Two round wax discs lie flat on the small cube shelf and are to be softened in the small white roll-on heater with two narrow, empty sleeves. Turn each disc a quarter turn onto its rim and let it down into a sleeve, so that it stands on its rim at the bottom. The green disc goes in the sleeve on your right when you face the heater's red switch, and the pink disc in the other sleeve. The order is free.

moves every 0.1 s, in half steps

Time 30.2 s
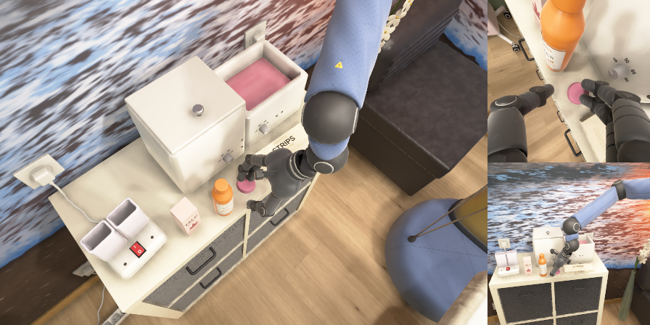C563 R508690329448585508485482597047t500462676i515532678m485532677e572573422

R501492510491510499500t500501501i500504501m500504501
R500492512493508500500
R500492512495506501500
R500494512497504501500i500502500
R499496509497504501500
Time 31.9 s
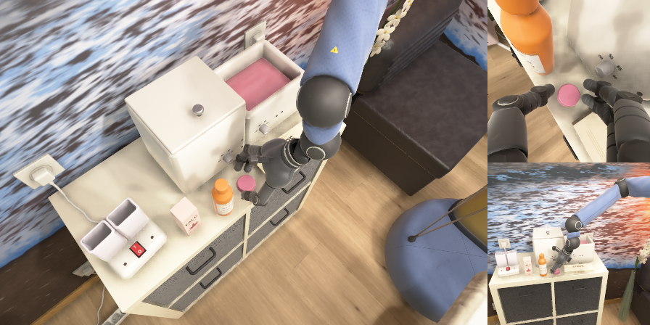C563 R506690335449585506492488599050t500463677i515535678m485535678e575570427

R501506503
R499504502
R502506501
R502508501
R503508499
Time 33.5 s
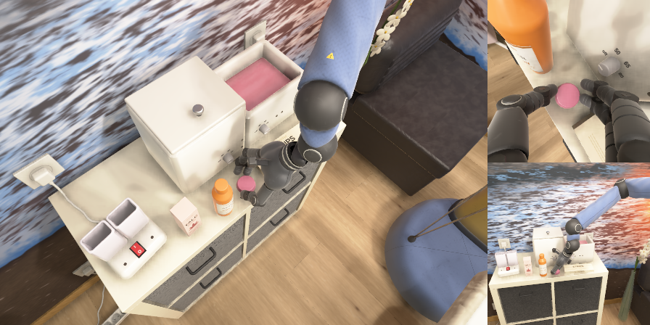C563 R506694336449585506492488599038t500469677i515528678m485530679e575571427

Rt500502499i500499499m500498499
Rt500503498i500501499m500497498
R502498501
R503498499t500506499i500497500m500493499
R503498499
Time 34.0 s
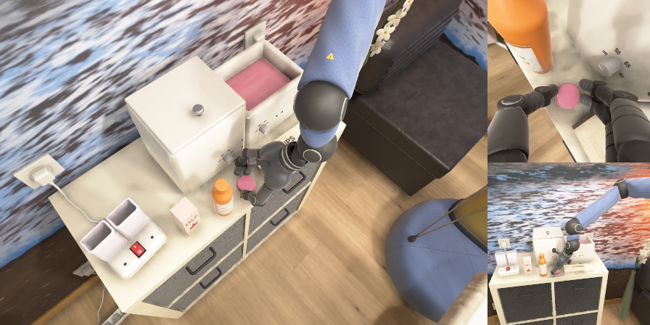C563 R506694336449585507492488599036t500470676i515527677m485531678e575571427

R503500499
hold
hold
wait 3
R511480502499500502500
R518460501500500504500
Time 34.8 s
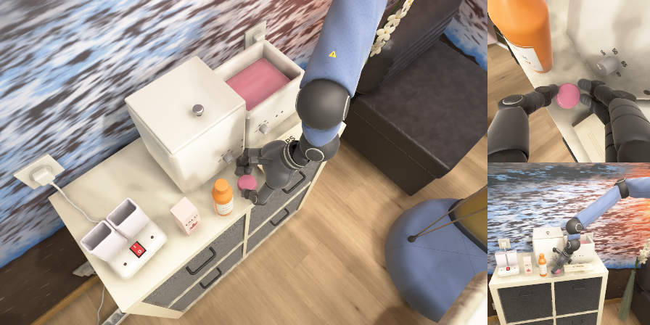C563 R507692336448585506492488599035t500470677i515525677m485531678e575571427

R521434501502496508500
R521418496504492512500
R515404490509490517500
R509400482508488521500
R500400477509488524500
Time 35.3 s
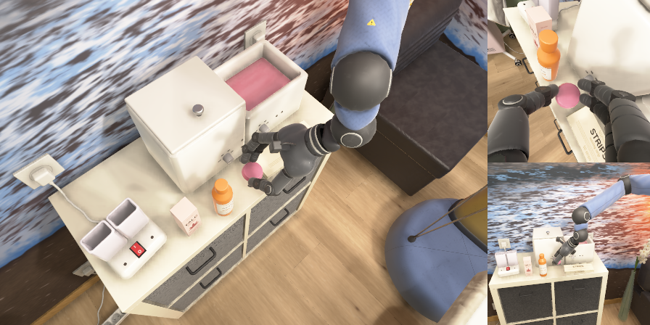C563 R510669333435576505486481597035t500470677i515525677m485531679e578566432

R492400474510488527500
R483406466509490531500
R473412460508492533500
R461420456507496535500e480502474
R453432451506498536500e479504469
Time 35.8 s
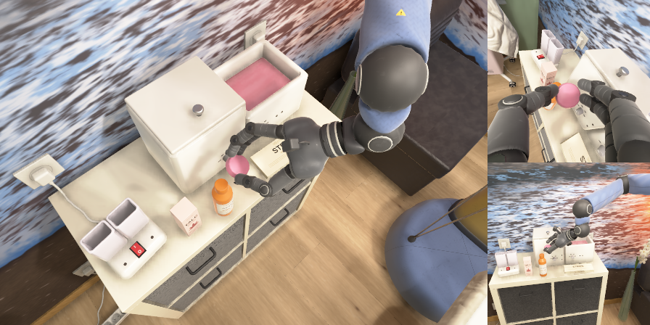C563 R501645323416554504485470594035t500470677i515525677m485531679e575565428

R446446447505502538500
R443460447503508537500
R445472451502510532500
R450484456501512529500
R450490456501514529500
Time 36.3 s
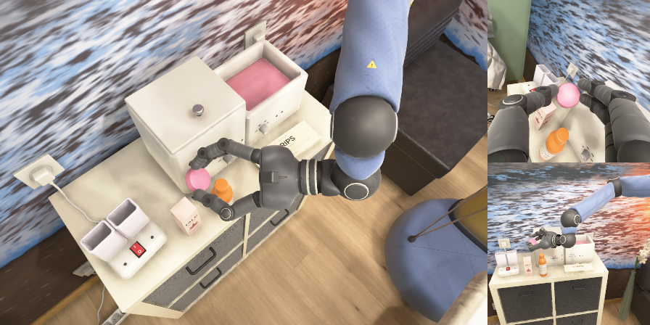C563 R483638311405527513503465594035t500470677i515525677m485531679e567568414

R443496452503516530500
R434504451502518532500
R429512451502520532500
R429520455505520531500
R430526461506522529500
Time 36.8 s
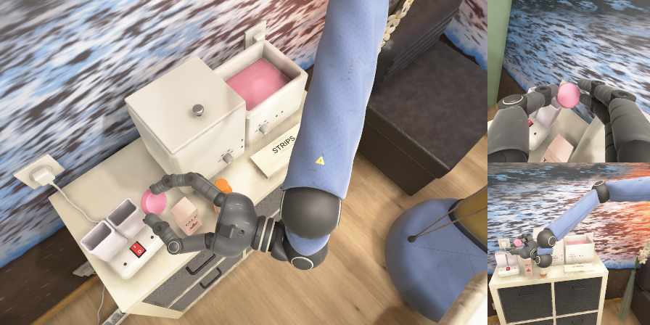C563 R464641300405499531529465589035t500470677i515525677m485531679e556573384

R428528464506522529500
R429532467506522529500
R432532469508520530500
R435534473510518527500e507548348
R439528477510516527500e517550351
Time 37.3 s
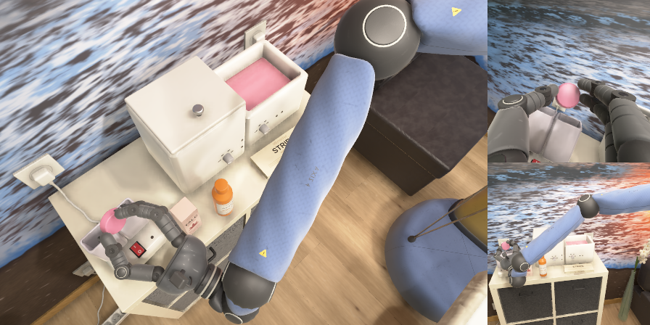C563 R444649292416472547554471579035t500470677i515525677m485531679e554585346

R446524482509512524500e530560357
R457520486507508520500e539568365
R466514491506506517500e544568384
R475506495506504513500e547566407
R486502496504502509500
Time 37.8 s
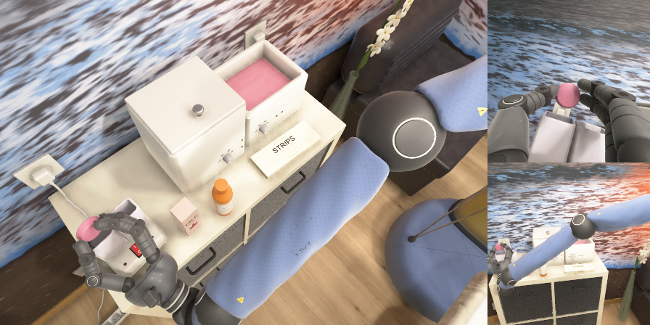C563 R434654289427454551565476572035t500470677i515525677m485531679e563600316

R495500497
hold
hold
hold
R503498502
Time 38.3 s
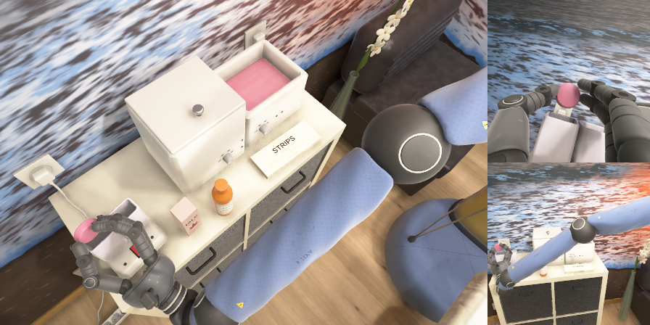C563 R433654289427454551565477572035t500470677i515525677m485531679e565603312

R504502500498500499500
R507506500497500498500
R508504502496500500500
R507504504496500500500
R506504501497502498500
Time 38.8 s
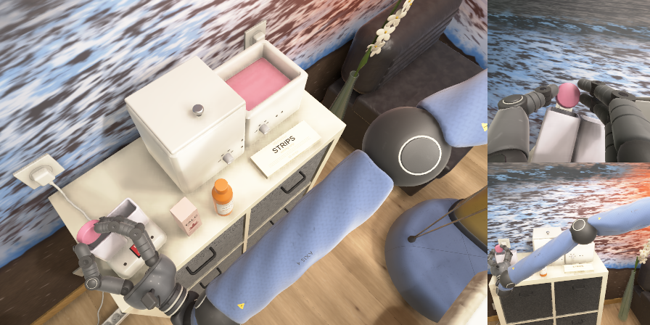C563 R433657289427456552565478573035t500470677i515525677m485531679e565604311

R506504501497502498500
R506504501497500498500
R506504501
R506504501
R506506501
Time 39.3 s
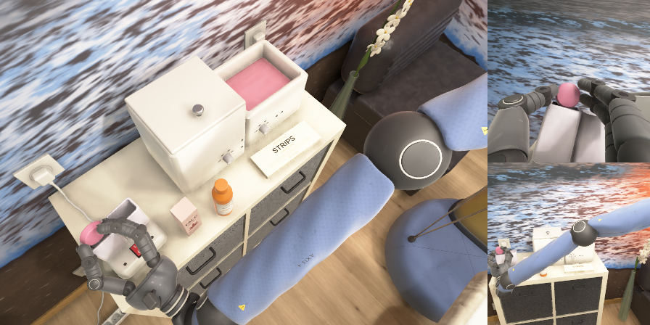C563 R433660289426458553565479573035t500470677i515525677m485531679e566606310

R506504501
R506500501
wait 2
Rt500503499m500495499
R504494500t500501500m500499500
Rt500499500i500501500m500501500
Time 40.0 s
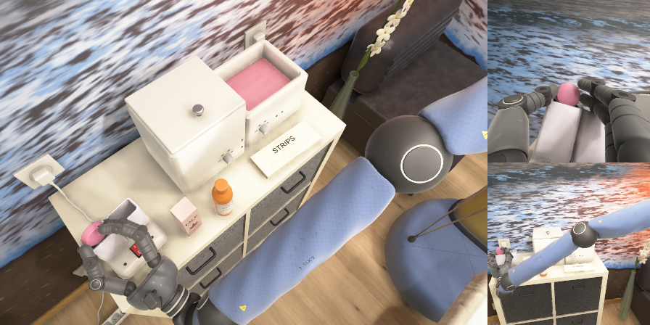C563 R433661289426458553565479573036t500470677i515525677m485531679e567607309

Rt500497500i500503500m500503500
Rt500496500i500504500m500504500
Rt500494500i500508500m500505500
Ri500508501m500502500
hold
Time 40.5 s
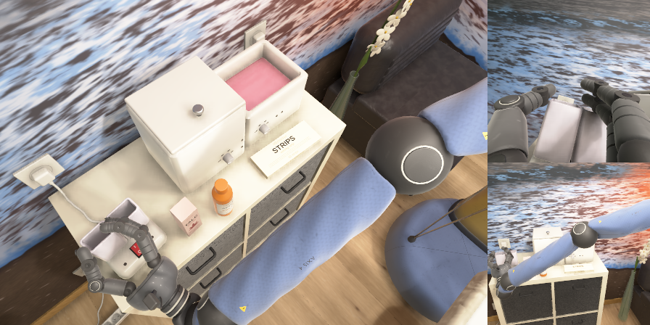C563 R433661289426458553565479573047t500464677i515532678m485536679e567607309

hold
Rm500499499
Ri500501500
R506492501
hold
R505492503
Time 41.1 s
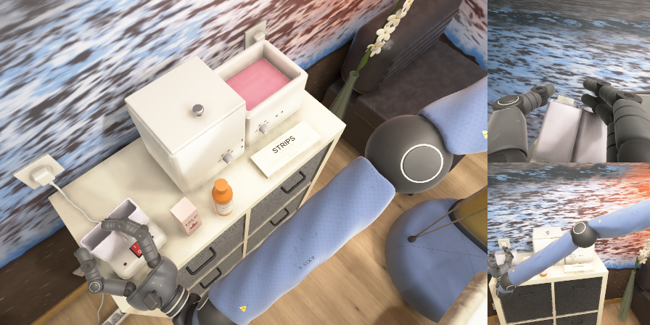C563 R433660289426458553565479573050t500463677i515535678m485535678e567607309

hold
hold
hold
R503492502493500496500
R502486504487500490500
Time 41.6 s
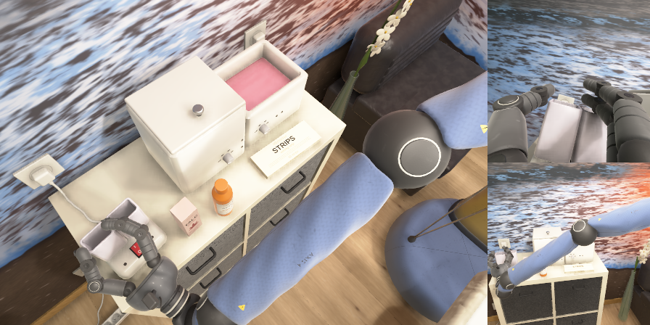C563 R433660289425462554564480574050t500463677i515535678m485535678e566606311

R501480505484500484500
R500478507480500479500
R496474507475500476500
R495472509474500473500
R493472508474502473500
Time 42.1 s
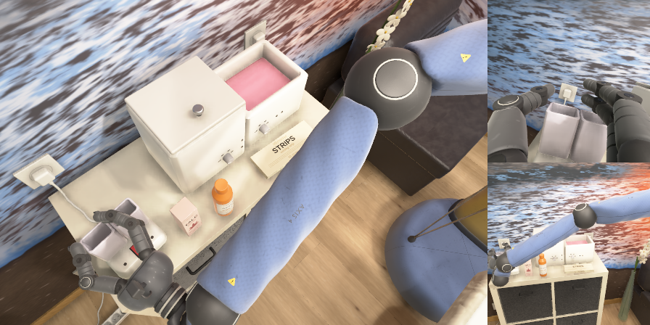C563 R432655291420491559560482578050t500463677i515535678m485535678e557593329

R492470509473502475500
R494472510473502475500
R492472514473502475500
R492472514473500475500
R492470516473500475500e500504539
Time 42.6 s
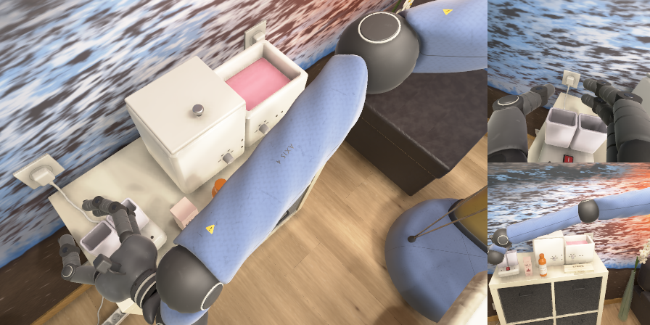C563 R428650294423525559558488581050t500463677i515535678m485535678e555590344

R492470521473500475500
R494472522473498475500
R496470526473498475500
R498470527473496475500
R500474528477496477500
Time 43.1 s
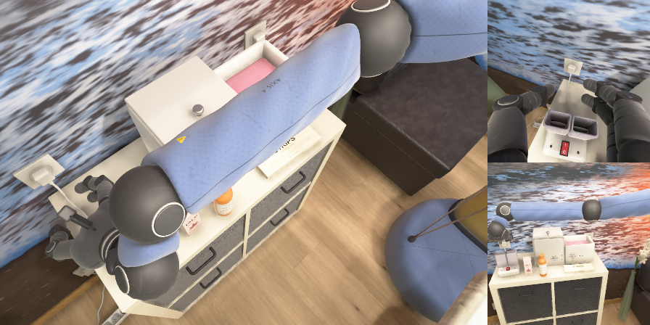C563 R426644301432557546554496584050t500463677i515535678m485535678e556592354

R501476526480496479500
R503482518484496484500
R502484513487498487500
R502488508492498490500
R503490507496500495500
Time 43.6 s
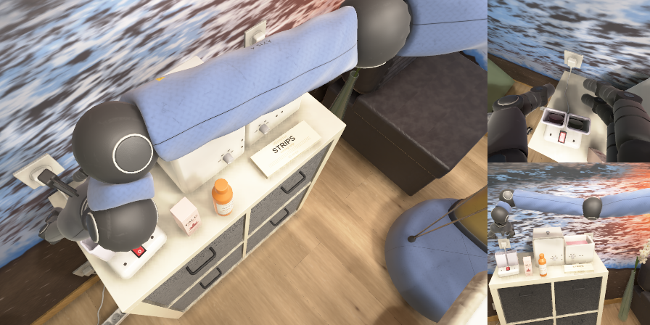C563 R426641305439570537551500586050t500463677i515535678m485535678e555590357

hold
R504496500498500499500
hold
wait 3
R505494499
R508494498
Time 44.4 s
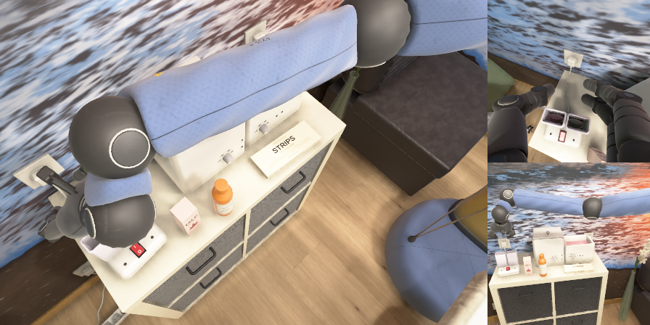C563 R426641305439571536551500586050t500463677i515535678m485535678e555590358

hold
hold
hold
hold
hold
